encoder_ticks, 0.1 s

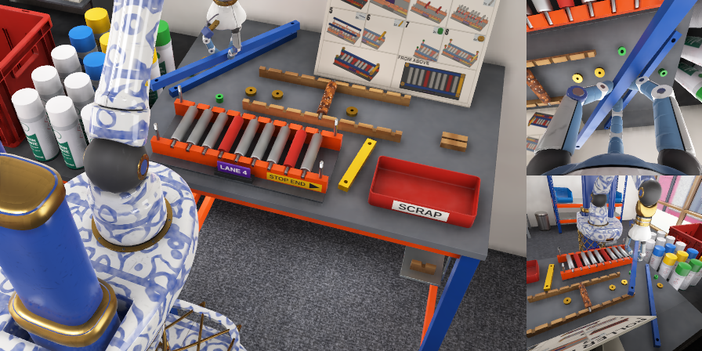R joints -6 35 -7 86 5 59 -57, 579 15 146, 0 0 -100, 57 82 0, 25, tips 0 -9 146, 20 17 148, -20 18 148. Torso joints 538. Base. Camera -529 -518 1077, 61 25 -75, 36 -93 -1
1975,2447,1967,3027,2105,2721,1399,25,0,-9,146,20,17,148,-20,18,148,538,0,0,2048

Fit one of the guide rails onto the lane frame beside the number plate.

1965,2351,1953,3181,2105,2669,1443,22,0,27,115,6,-14,135,-6,-14,135,538,0,0,2048
